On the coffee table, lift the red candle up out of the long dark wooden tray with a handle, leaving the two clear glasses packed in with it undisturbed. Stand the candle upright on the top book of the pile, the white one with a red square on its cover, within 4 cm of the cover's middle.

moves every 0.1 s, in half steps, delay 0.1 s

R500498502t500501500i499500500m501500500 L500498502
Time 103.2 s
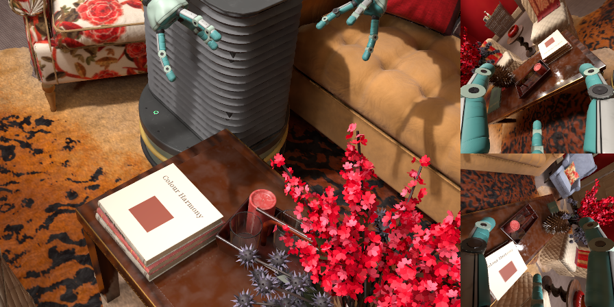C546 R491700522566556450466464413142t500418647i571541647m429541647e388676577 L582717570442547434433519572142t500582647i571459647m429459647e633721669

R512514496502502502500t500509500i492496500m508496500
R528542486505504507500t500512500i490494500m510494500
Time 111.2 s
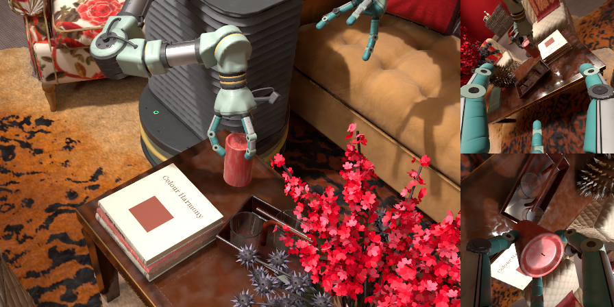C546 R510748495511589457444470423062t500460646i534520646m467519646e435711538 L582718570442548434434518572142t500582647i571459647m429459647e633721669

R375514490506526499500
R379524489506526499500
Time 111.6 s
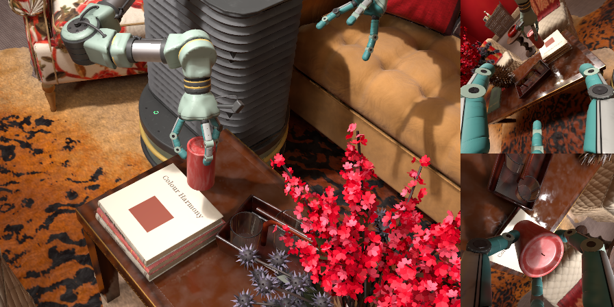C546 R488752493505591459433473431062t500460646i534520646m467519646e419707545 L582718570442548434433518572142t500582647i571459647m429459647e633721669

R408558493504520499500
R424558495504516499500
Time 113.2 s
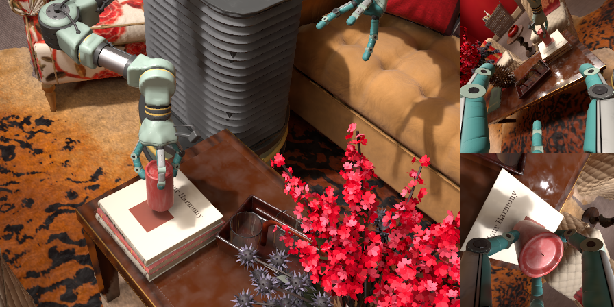C546 R469768490501592461424475440062t500460646i534519646m467518646e410705551 L582718570442548434433518572142t500582647i571459647m429459647e633721669

R499506504
R499516504500500502500
R497524505501500504500
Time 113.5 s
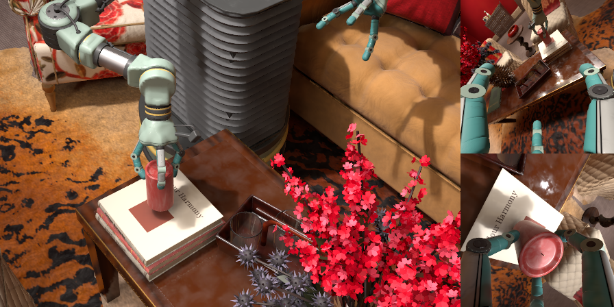C546 R469769491501592461424475440062t500460646i534519646m467518646e410705551 L582718570442548434433518572142t500582647i571459647m429459647e633721669

R498522502501500504500
R498518502
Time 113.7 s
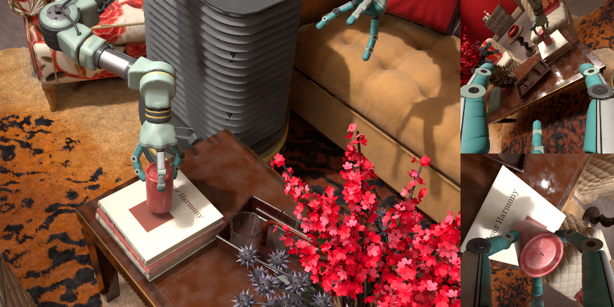C546 R469771491500592461425474439062t500460646i534519646m467518646e410706551 L582718570442548434433518572142t500582647i571459647m429459647e633721669

R498516502t500528490i472478487
R498512502
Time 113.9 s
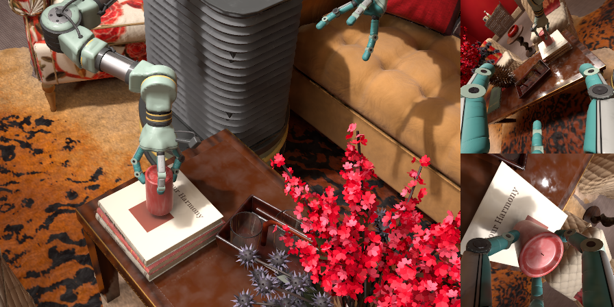C546 R469773491499592461425474439062t500460646i534519646m467518646e411707551 L582718570442548434433518572142t500582647i571459647m429459647e633721669

R500508502
R500502502
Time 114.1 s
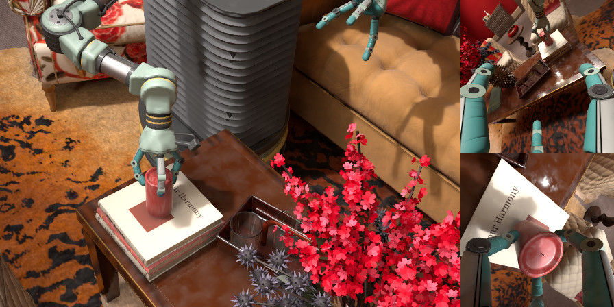C546 R468775491499592461425474440062t500459646i535518646m467518646e411708551 L582718570442548434433518572142t500582647i571459647m429459647e633721669

hold
hold
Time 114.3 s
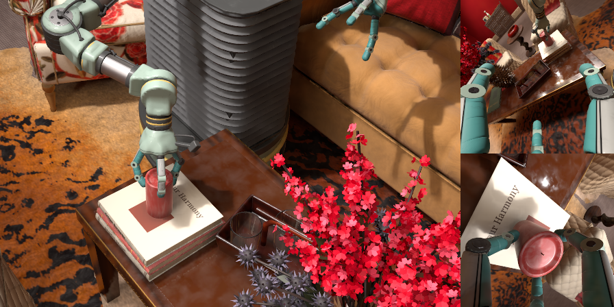C546 R468775491499592461425474440062t500459646i535518646m467518645e411708551 L582718570442548434433518572142t500582647i571459647m429459647e633721669

R500500502t500522493i478484492m522484490
Rt500508499i492494499m508494498
Rt500499500i501500500m499500500
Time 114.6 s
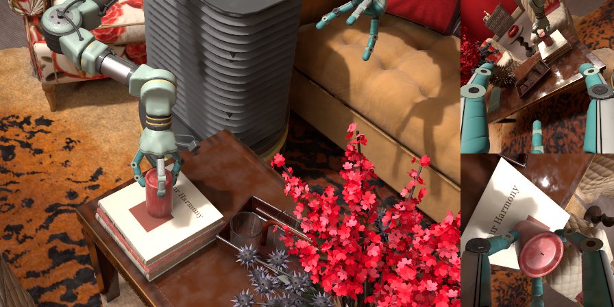C546 R468775491499592461425474440063t500459646i535518646m467518646e411708551 L582718570442548434433518572142t500582647i571459647m429459647e633721669

Rt500498500i502501500m498501500
Rt500497500i503501500m498501500
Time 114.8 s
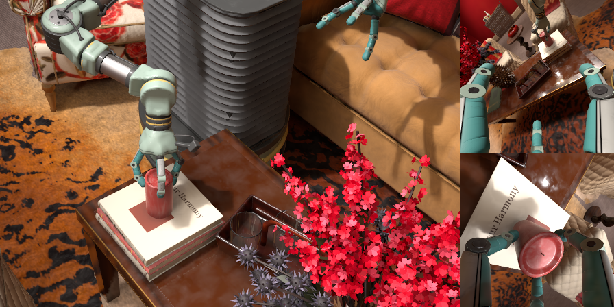C546 R468775491499592461425474440066t500457646i536520646m465519646e411708551 L582718570442548434433518572142t500582647i571459647m429459647e633721669

Rt500496500i503501500m498501500
Rt500491500i508505500m491505500
